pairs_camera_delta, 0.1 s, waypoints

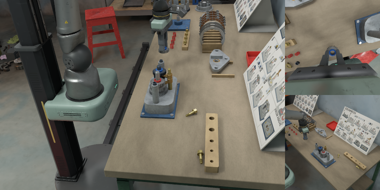R 83 -195 1265, 9 83 55, -39 54 -75, 23. Camera 638, -9 -83 -55

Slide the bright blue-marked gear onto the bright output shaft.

position x=-11 y=+13 z=-74 rotation rx=-0.2 ry=-0.7 rz=-0.2 grip=-23
